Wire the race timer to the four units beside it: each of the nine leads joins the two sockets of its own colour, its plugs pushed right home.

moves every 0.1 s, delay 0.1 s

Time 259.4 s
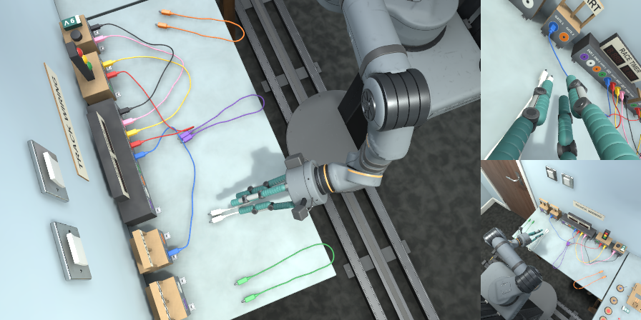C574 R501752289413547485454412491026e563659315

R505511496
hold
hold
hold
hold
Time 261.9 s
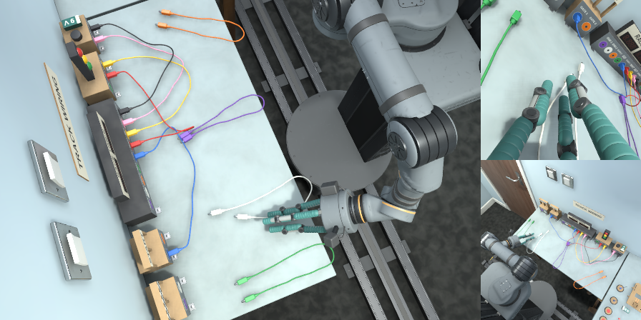C574 R518756283412547497453412498026e575667306

R497492509500510500500
hold
hold
hold
R490503500
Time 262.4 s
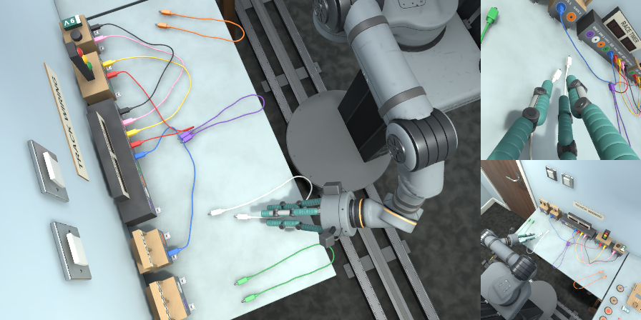C574 R517754285412547505453412502026e574665304

R481505500
R474508501
R474509500
R479512501
R488514500
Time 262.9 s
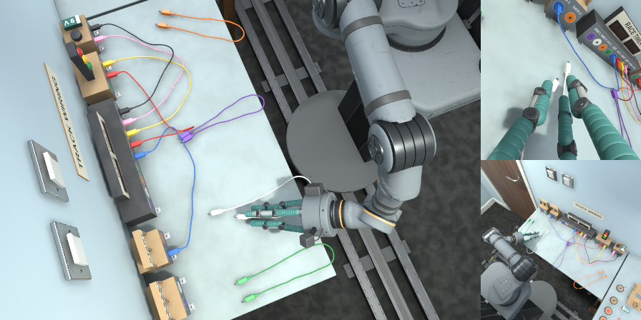C574 R505759286412547505453412502026e566669304

R494512500e494513504
R497508499499499500474
R499505500
hold
hold
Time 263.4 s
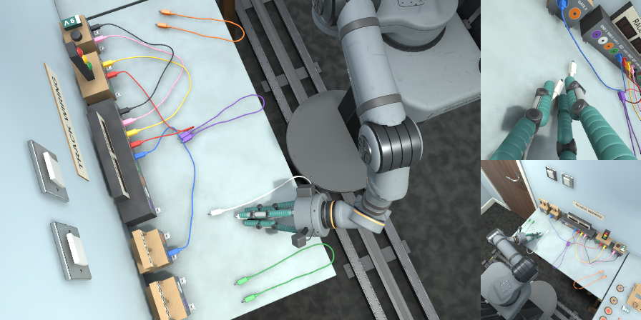C574 R504763285412547504453412503015e564674305

hold
hold
hold
hold
hold
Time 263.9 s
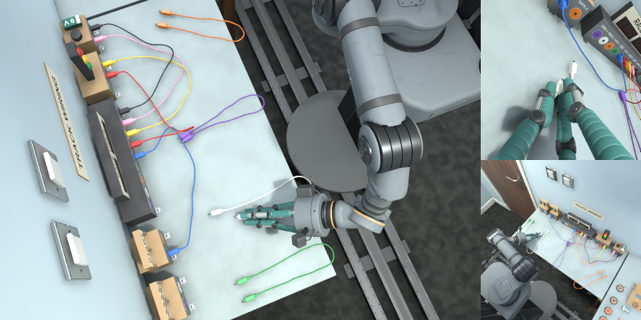C574 R504763285412547504453412503014e564673305

hold
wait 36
R500487500500499500500
R500473498500498500500
R493465488500495500500
R484468476501491501500
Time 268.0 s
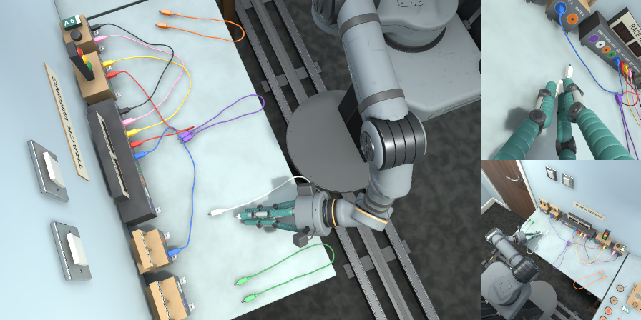C574 R504756284412547502453412502014e563664306

R475481465501488501500
R470493458500486500500
R469499454499485500500
R469500454499484500500
R469504455499485500500
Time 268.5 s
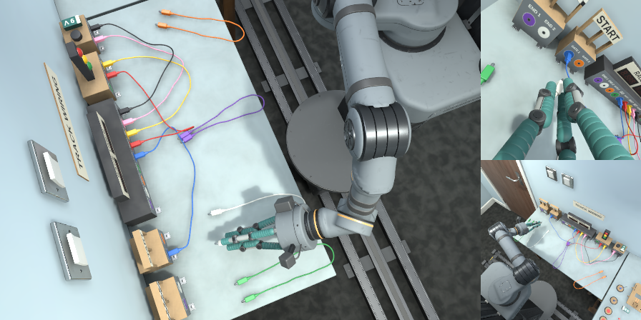C574 R489748264413547483454412490014e551662306

R470509459499486500500
R476517470499490500500
R483522483499494500500
R492515492
R498506498500498499500
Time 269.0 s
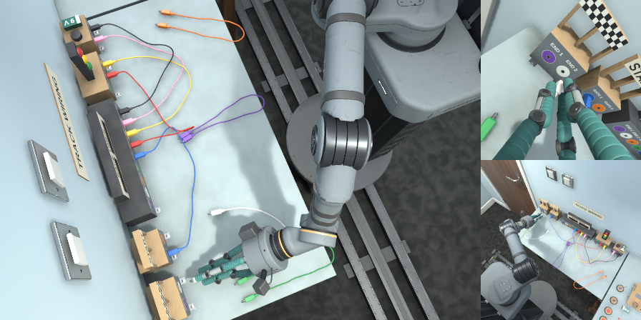C574 R476755249417547468457412483014e541672304

hold
R501501500
hold
hold
hold
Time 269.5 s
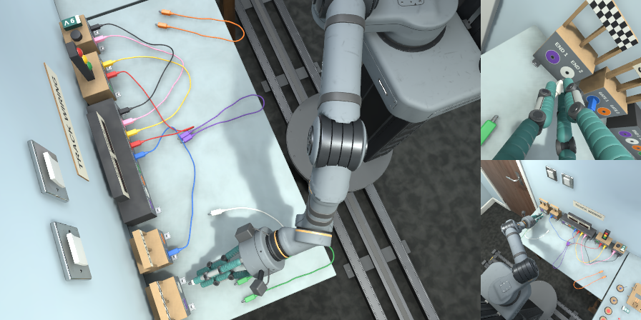C574 R476756248418547467456412482014e541671305

hold
hold
R500500500
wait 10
R493500498
R487499495
R487500495e492505502
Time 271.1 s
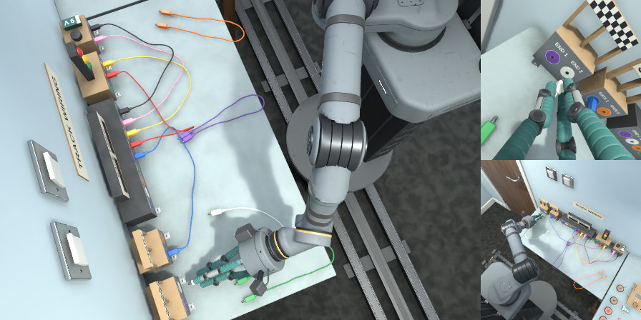C574 R475756248418547468456412482014e539672304

R491500496
R492499498
R492499497
R487498496
R482496496
